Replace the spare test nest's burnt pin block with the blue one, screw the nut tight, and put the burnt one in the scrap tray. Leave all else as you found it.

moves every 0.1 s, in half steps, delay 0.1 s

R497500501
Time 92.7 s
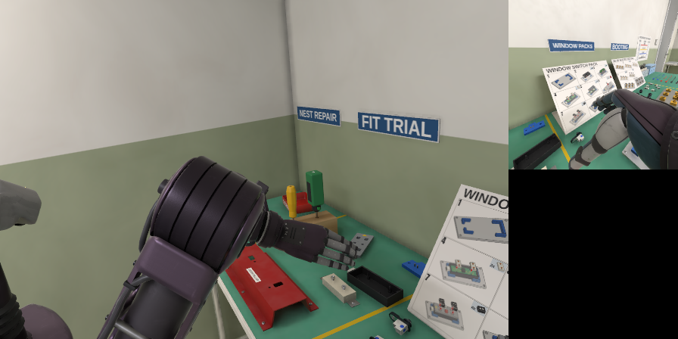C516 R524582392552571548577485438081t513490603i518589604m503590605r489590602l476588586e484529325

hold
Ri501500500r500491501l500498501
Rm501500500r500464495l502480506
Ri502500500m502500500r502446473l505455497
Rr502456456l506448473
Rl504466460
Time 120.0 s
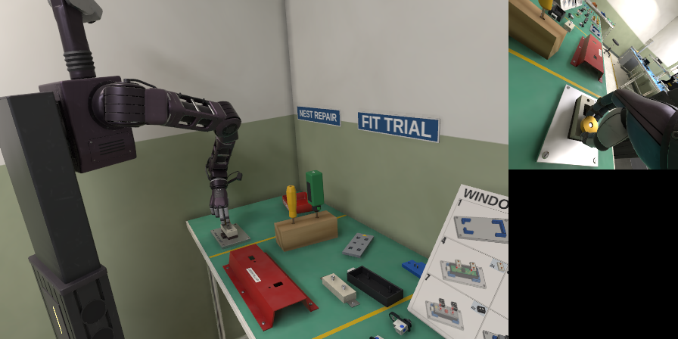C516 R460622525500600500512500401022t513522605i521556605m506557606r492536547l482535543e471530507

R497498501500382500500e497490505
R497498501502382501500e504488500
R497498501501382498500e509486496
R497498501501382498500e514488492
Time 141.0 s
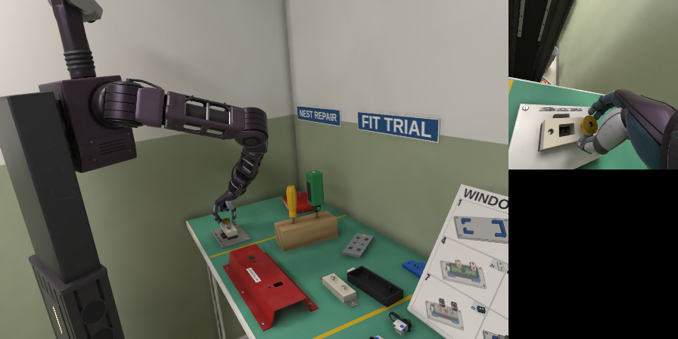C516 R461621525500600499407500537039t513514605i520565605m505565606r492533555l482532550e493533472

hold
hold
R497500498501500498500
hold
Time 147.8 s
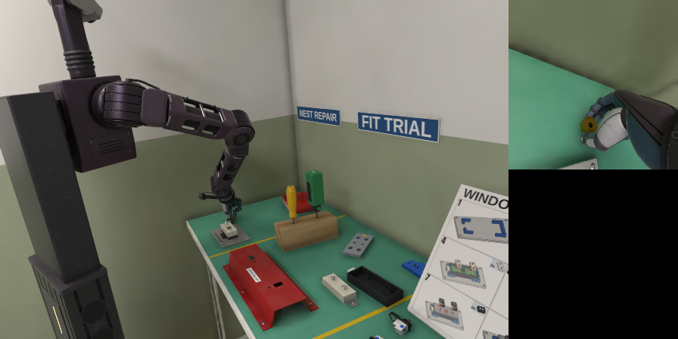C516 R462632550500600500522500598023t512521605i521557605m505556606r492536547l482535543e482536492

Rt501511498i499495499m500496499
R497498501t500504500i500498500m500499500e503506492
Rt500499500i500501500m500501500e504508490
R498496499t500497500i500503500m500503500
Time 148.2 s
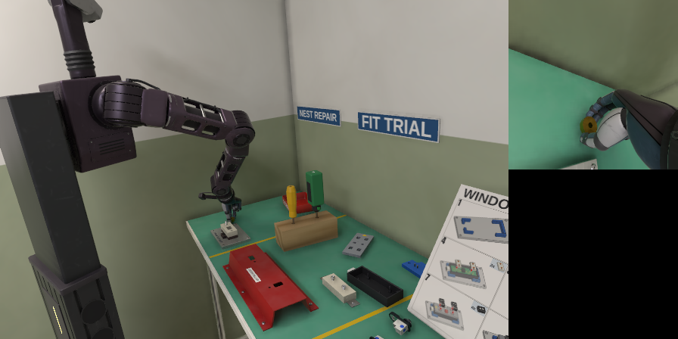C516 R462632550500600500522500598024t512520605i521557606m505557606r492536547l482535543e482537491

R498482499t500495500i500505500m500505500e510498487
R497466501t500484499i500517499m500518499r500498502l500498502e517488480
R498444496501498498500t500475499i499526500m500526499r500497503l500499502e526478474
R497432489500494496500t501475498i499523499m500526499r500499504l500498505e530472467
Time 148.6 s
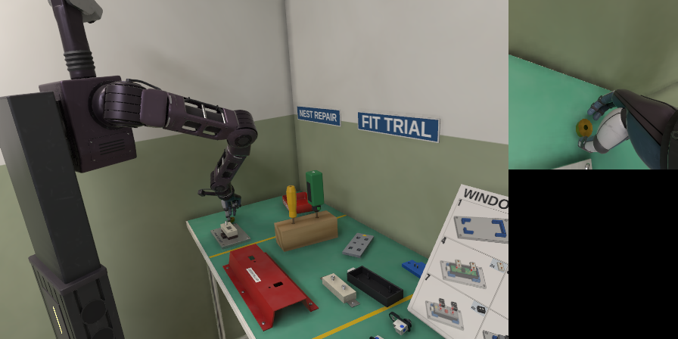C516 R462627550500600500521500598045t512510605i521568606m506569606r492535548l482534544e485536489

R499446468504482486500i499513499r500500503l500499503e531486451
R496468446507470474500i500506499r500500502l501498503e527498441
R495486433508464468500r500500502l501499502e522512434
R494492430507462467500l501500501e518520429
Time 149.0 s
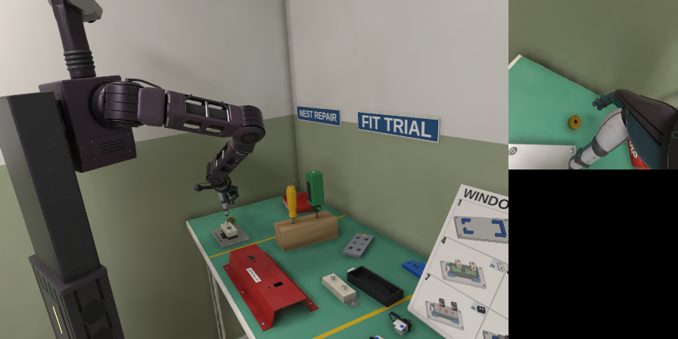C516 R462618543512599505507494600081t513490603i520588605m506589605r492534552l482532548e491533479

R496496431505462465500r500500502l500500501e515518431
R496496431503464464500l500500501e511516434
R495498433501464465500i500502499r500500502l500500501e506516433
R495500436498466466500e502520433
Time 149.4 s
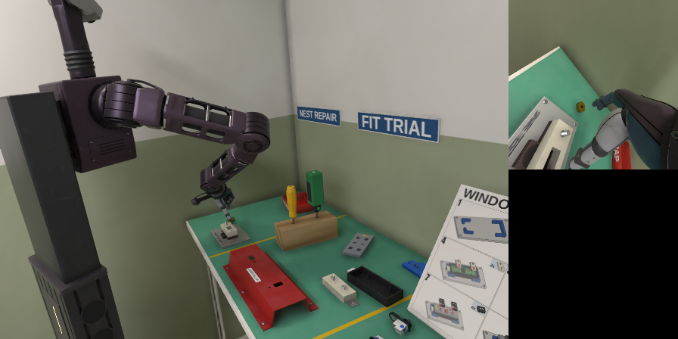C516 R462616529534593514479493598081t513489603i520587605m506590605r492534554l482532549e494536466

R497514448497474470500e494526445
R497530463499482478500r500500501e489532460
R499538483e488528481
R499536494499498497500e489524495
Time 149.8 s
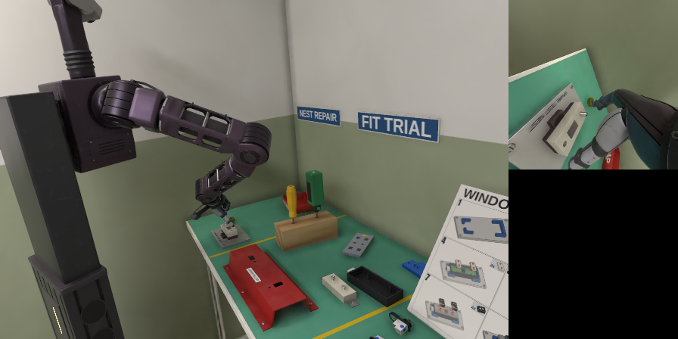C516 R462620519547586520462499592081t513489603i520586605m506590605r492534555l482532550e493541454

R497532501498500499500
R497526501
R498516499
Ri500503499
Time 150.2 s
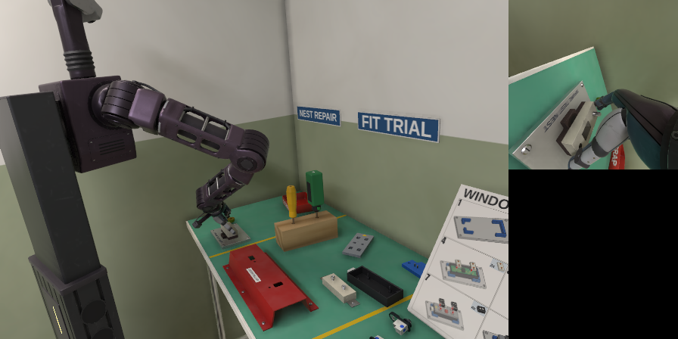C516 R462626519548586520462500592081t513489603i519587605m506590605r492534555l482532550e491545454

Ri501503499
Ri501503499
hold
hold
hold
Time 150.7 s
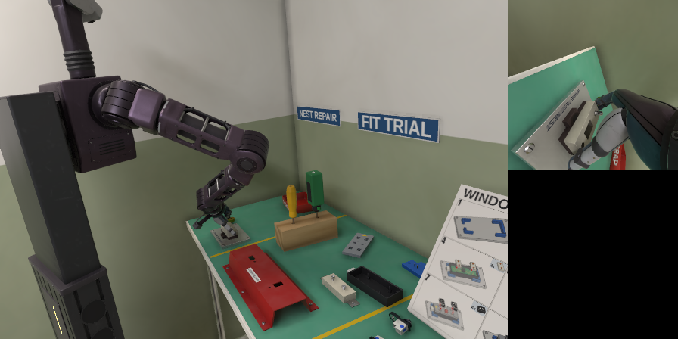C516 R463626519548586520462500592081t513489603i520591604m506590605r492534555l482532550e491546454

R499500502i501499500
hold
Ri500499500
hold
hold
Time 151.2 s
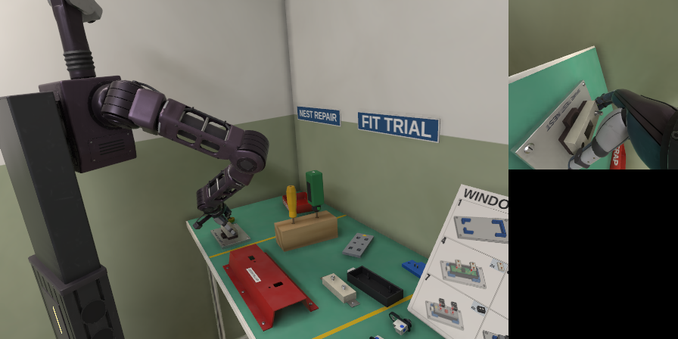C516 R463626519548586520462500592081t513489603i520589604m506590605r492534555l482532550e491546454

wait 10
Rt499509501i500491501m500495500
R496500502500498500500
Ri500493501m500495500
Rt500502501i500499501m500495500
Rt501511502i499492502r500500499
Rt501521502i499487502m500492501r500500497l500501498
Rt501530500i499483501m500489500l501500498
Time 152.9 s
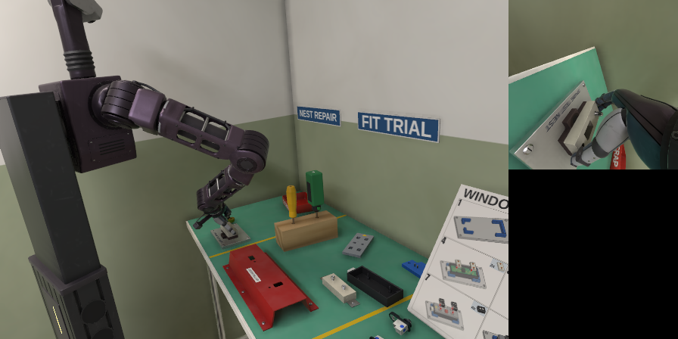C516 R463626519547586520461500592077t512494604i520584605m505584605r492534555l482532550e491546454

Rt501530500l501500498
Rm500489500r500500498l501500498
R499496502r500500498
R499482502i499483502r500500498l500500498
R497466501
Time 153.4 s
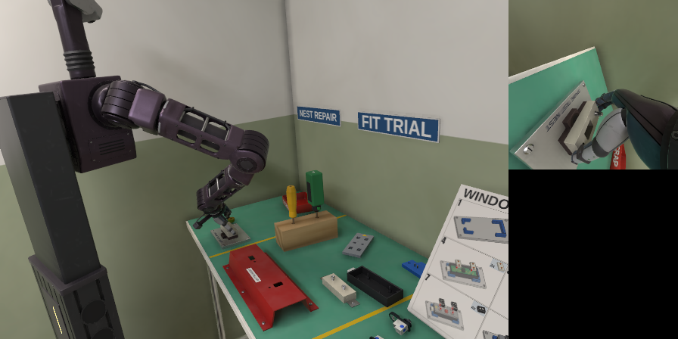C516 R463626519548586520461500592075t512497604i520584604m506584605r492534552l483533547e491546454

R498452499r500500498l500500498
R495448504
R479460527e505484529
R459476554m499488500r500501498l500501499e493502564
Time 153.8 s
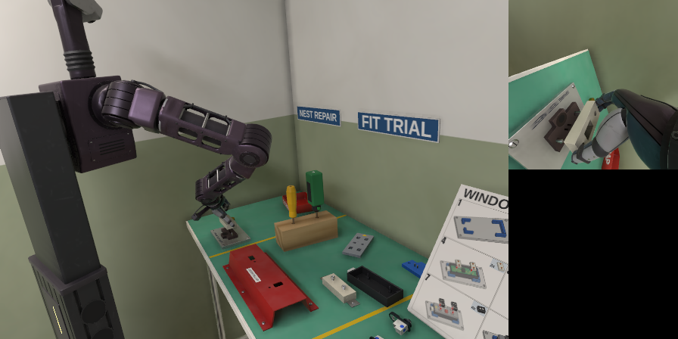C516 R462618519547586520461500592075t512497604i520584605m506584605r492534550l482533545e493541453

R442494577e478520588
R436504587500502500500e465530594
R433508588e456530593
R435512582e450528587
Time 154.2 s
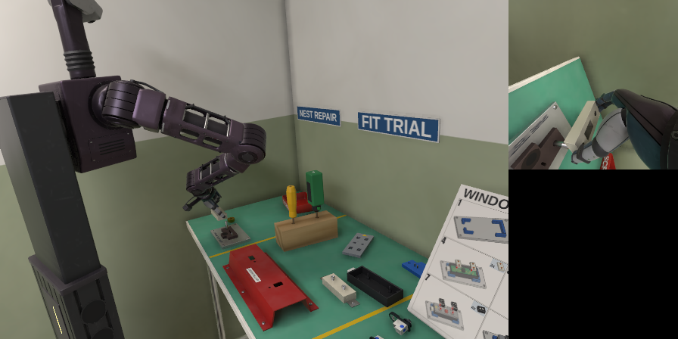C516 R453616533547586520461500592075t512497604i520584605m505584605r492535548l482534544e489544469

R444530567r499501499l500501499
R460548548
R479556527
R492552509
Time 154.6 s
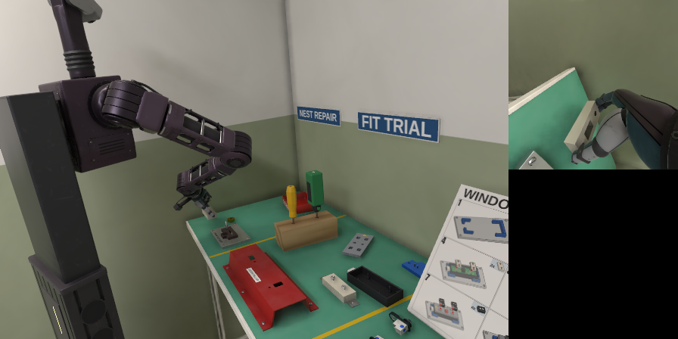C516 R442622547548586520462500592075t512497604i520584605m505584605r491535547l482535543e479551483

R497540501
R498526499
R498514499
hold
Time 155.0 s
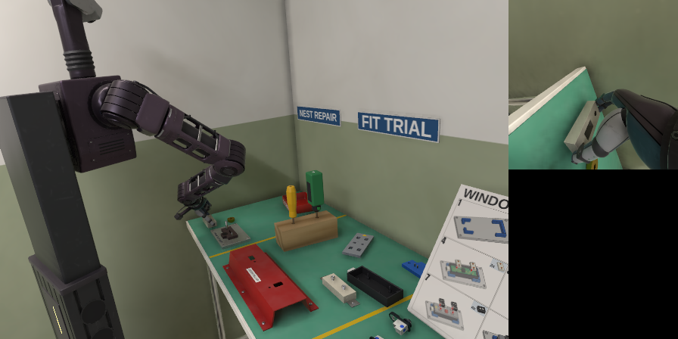C516 R441630549548586520462500592075t512497604i520584605m505584605r491536547l482535543e475556483

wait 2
Rt500514501i500491501m500494500
R500496500t500501500i500500501m500499500
Rt500498500i500502500m500502500
R497496501t500497500i500504500m500504500
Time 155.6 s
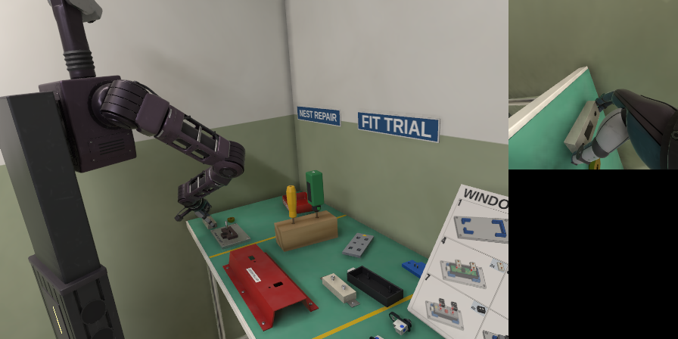C516 R441631548547586520462500592076t512495604i520584605m505584605r491536547l482535543e475556483

R497484501t500495499i500506498m500505500r500500501l500500501e506488509
R497466501i500504499r500497503l500498504
R498442499i500501500r500499505l500499503
R504430493r500499503l501498503
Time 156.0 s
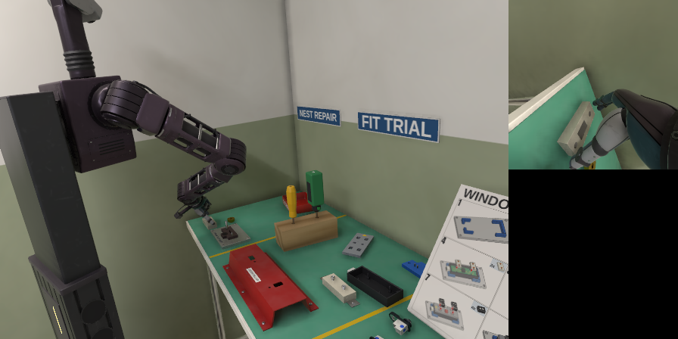C516 R441627548547586520461500592081t512491603i520589604m505589605r491535548l482534544e476554484

R523444467499500502500i500499500r500500502l501500504e543462473
R546468437501500503500r500501503e553464439
R561488418501500506500r500501503e554470414
R563498414501500506500e547474402
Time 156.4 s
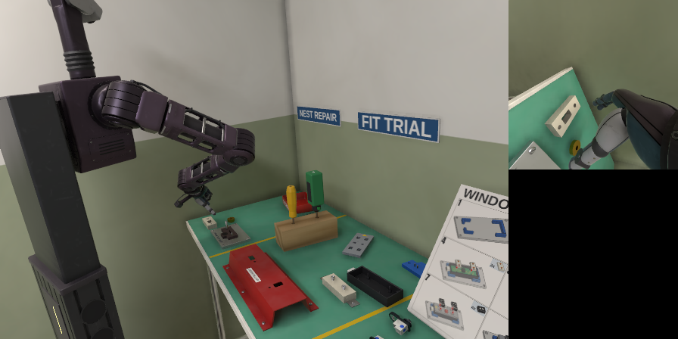C516 R446616542546586520461499592081t512489603i520589604m505590605r491534552l482533548e485547478

R563504414500500504500l500500501e539474397
R560508419500500504500r500499501e528476402
R544530438e512494425
R527550460501500503500e497514456
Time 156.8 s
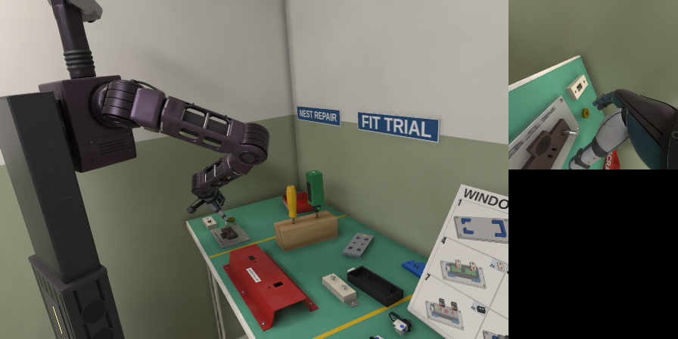C516 R459617525543588521461497592081t512489603i520589604m505590605r491534554l482533550e493542458

R513554482
R505546496
R499536502
R497528501
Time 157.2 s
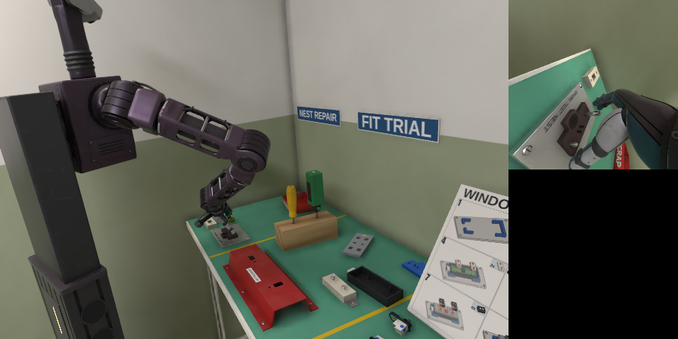C516 R463626519542588521461496592081t512489603i520589604m505590605r491534555l482533550e491546452

R497514501
R497504501
hold
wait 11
Rt500509501i500492501m500495500
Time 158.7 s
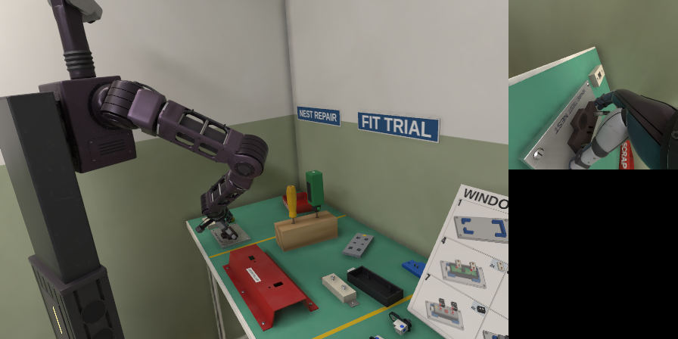C516 R463630519542588521461496592081t512489603i520589604m505590605r491534555l482533550e490548452

hold
R500500500498498499500t500507501m500495500
Rt500502501i500498501m500495500
Rt501508501i500494501m500497500
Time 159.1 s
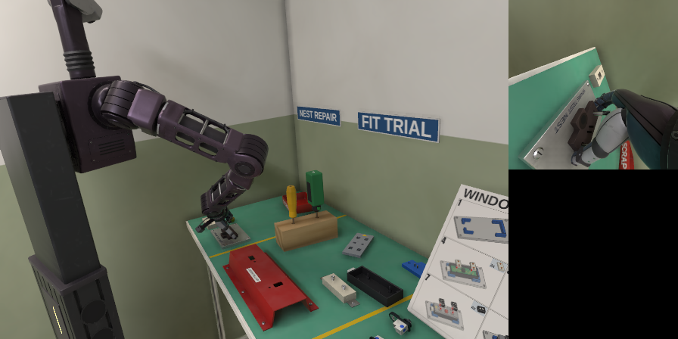C516 R463630519542588521461497592078t512495604i520585604m505585605r491534555l482533550e490548452

Rt500516502i500490502m500495501r500500498l500500498
Rt500523501i500487502m500492501
Rt500523501i500486502m500491501r500500497l501500498
Rl501501498
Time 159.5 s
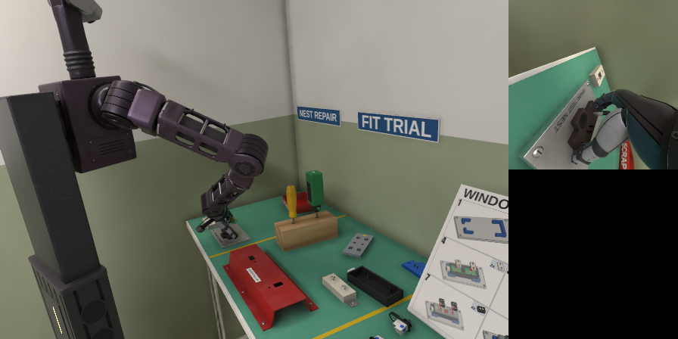C516 R463630519542588521461497592075t512497604i520585605m505584605r491534553l482533548e490548452

R499500502r500500498
R499488502r500500498l500500498
R499474502
R497462501i499486502r500500498l500500498
R497456501
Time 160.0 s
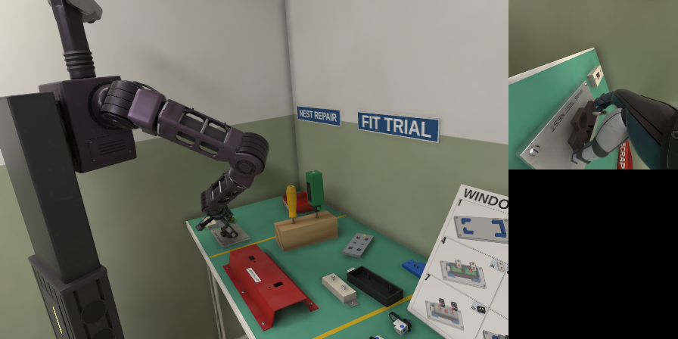C516 R463628519542588521461497592074t513497604i521584605m505583606r492534551l482534546e491546452

R497452501i498485502m501497500r500501498l500501498e515468498
R502452501e515466498
R530464509e516462493
R562478518t503521501m500496500r500501499l500501499e515462488
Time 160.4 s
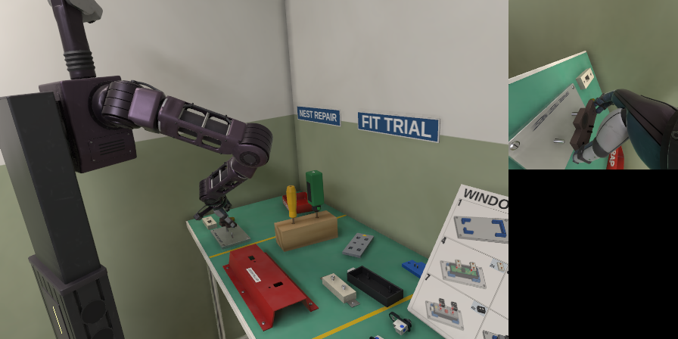C516 R463619519542588521461497592073t511498604i521585605m505581606r492534549l482534544e494540451

R588494525e513466491
R597510525t503520501i498486502r500501499e508480495
R583536521i498485502r500501499e498506503
R560554517e489532507
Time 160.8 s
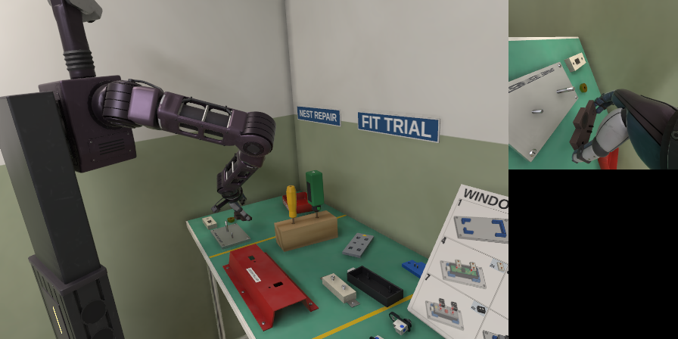C516 R479617523542588521461497592073t512498605i521585605m505581606r492535548l482535543e496534450

R531562507e481546507
R511556502e481546504
R497542501e483536501
R496528500e488526500
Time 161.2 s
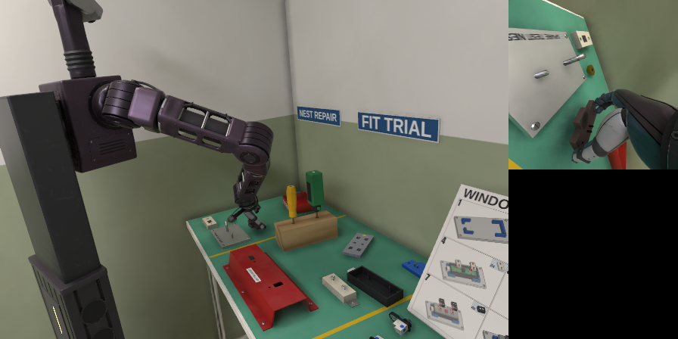C516 R488628525542588521460497592073t513498605i520585605m505581606r492536547l481535543e493541451

R496514500e494512499
Re498504499
R498504499500502500500
hold
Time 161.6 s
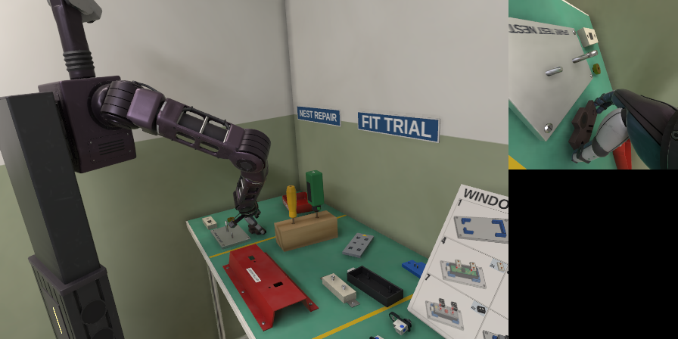C516 R487632525542588521460497592073t513498605i520585605m504581605r492536547l481535543e491545451

hold
R500500500t500510501i499492501m501498500
Rt500499500i500499500m500499500
R499500502t500498500i500502500m500502500
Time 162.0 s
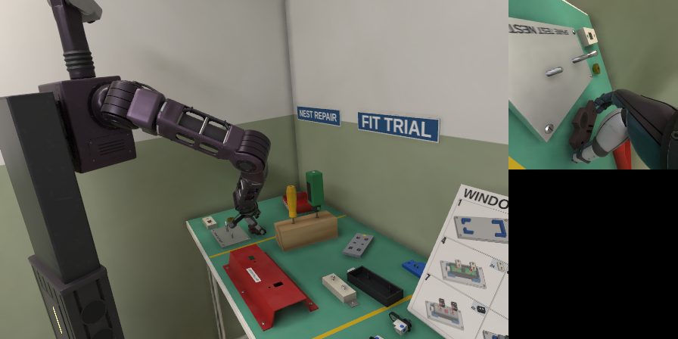C516 R487632525542588522461496592073t513498605i520585605m504581605r492536547l481535543e491545451

R499496502t500496500m500504501
R497482501t500495499i499502500m500508500r500500501l500500501
R497464501i500503500m501507500r500497503l501497503
R497438501i500501500m501504500r500498505l500499503
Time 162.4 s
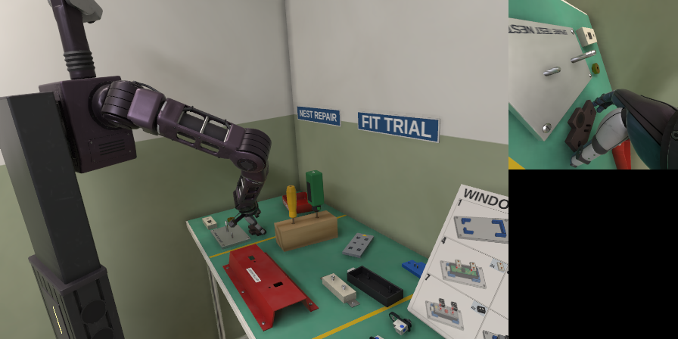C516 R487631525542588521461496592081t512493604i520588604m504585605r492536547l481535543e492544451

R499418494502502501500m501501500r500499503l501498504e526434485
R489422465507520504500r500500502e515454450
R480438433515540507500r500500502l501499503e499484412
R474464406521554511500e480514393
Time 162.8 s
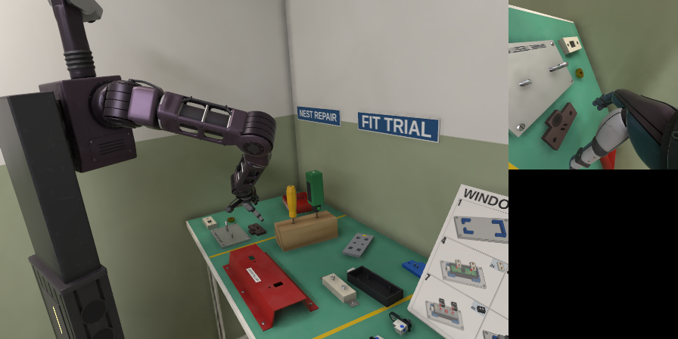C516 R487617523542588521466494594081t512491603i520589604m505589605r492534551l482533547e496533447

R471482395526560511500r500500502e469524398
R474494391527564510500r500500502l500500501e465526412
R477496394527564510500e465522428
R490496399526564511500r500500502
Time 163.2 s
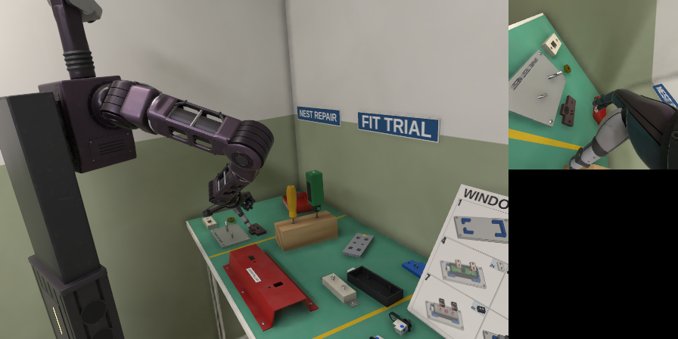C516 R482612503543588518506478597081t512491603i520589604m505589605r492534554l482533549e491537427

R507496403524566515500
R532498407523566519500
R557498416522564521500
R585498428517562522500
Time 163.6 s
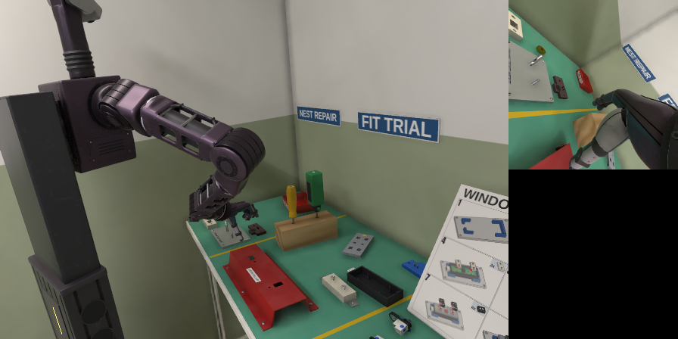C516 R483611483540590514550465579081t512491603i520589604m505589605r492534556l482533550e486537416

R605498441513558525500
R616498454510554525500
R621498460507552526500
R625496462505550527500
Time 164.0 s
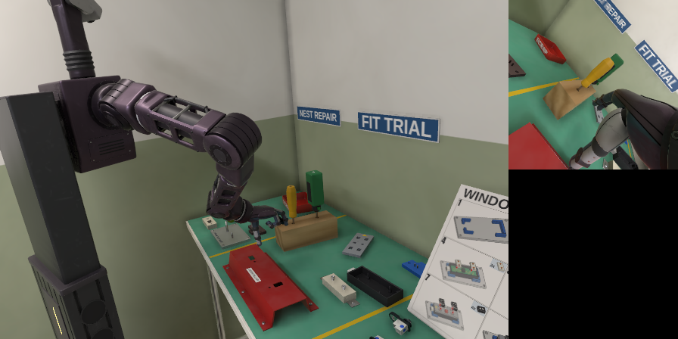C516 R502611470529595509582470548081t512491603i520589604m505589605r492534556l482533550e485528409

R624496464503550525500
R621496465501550524500
R618496465500548523500e517494525
R607498468497544520500
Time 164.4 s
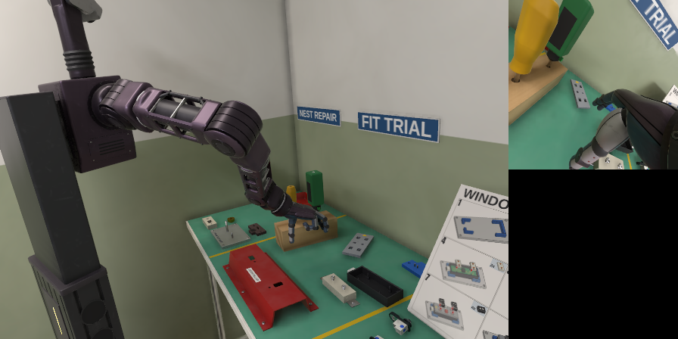C516 R527611461514599504598486515081t512491603i520589604m505589605r492534556l482533550e486523409

R591498472495538516500
R564504481496528514500
R541506488497518508500
R520504494498510503500
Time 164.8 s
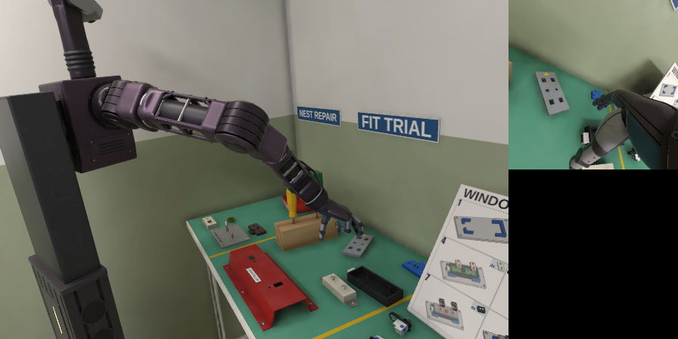C516 R546611456501600501599499489081t512491603i520589604m505589605r492534556l482533550e490524416

hold
hold
hold
B499498501
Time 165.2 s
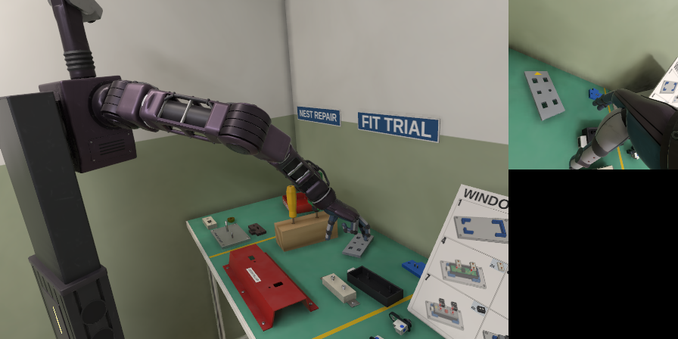C516 R549611455500600500599500485081t512491603i520589604m505589605r492534556l482533550e491525418

B496494505
B492486510
B487479516
B483471521
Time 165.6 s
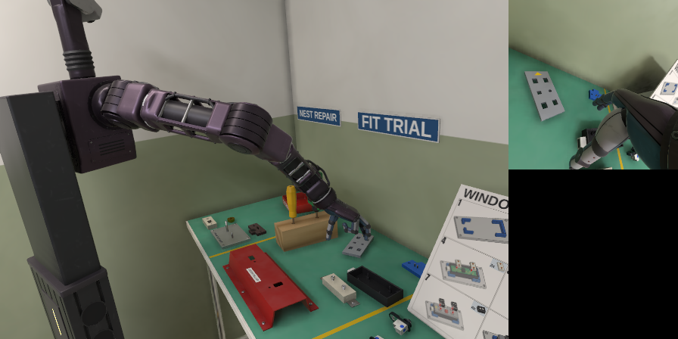C516 R549611455500600500599500486081t512491603i520589604m505589605r492534556l482533550e492525416

B479465525
B476458529
B474453534
B471449537
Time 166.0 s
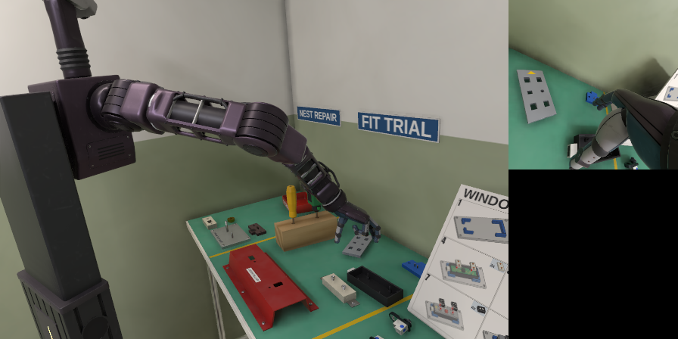C516 R555612450500600500600500493081t512491603i520589604m505589605r492534556l482533550e500525408

B469445540
B467442542
B467441543
B467441542
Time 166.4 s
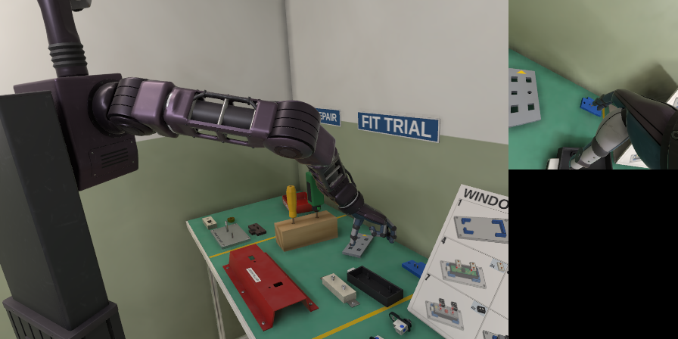C516 R564611446500600500600500505081t512491603i520589604m505589605r492534556l482533550e515525398

B467440543
B467441543
B469444540
B470448537
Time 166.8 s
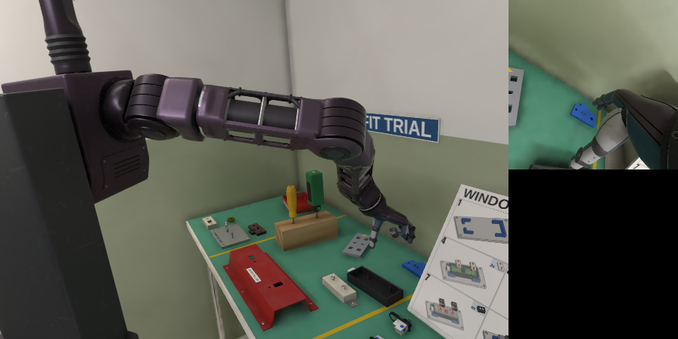C516 R575612442500600500598500518081t512491603i520589604m505589605r492534556l482533550e532525388

B472451535
B475456532
B478461528
B481468523
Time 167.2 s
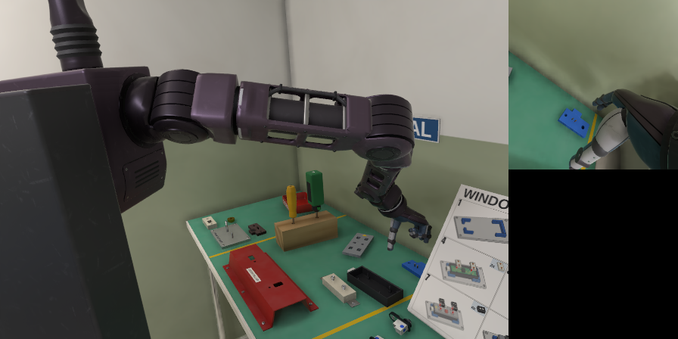C516 R584611439500600500596500528081t512491603i520589604m505589605r492534556l482533550e547525381

B485475518
B490483513
B494490508
hold
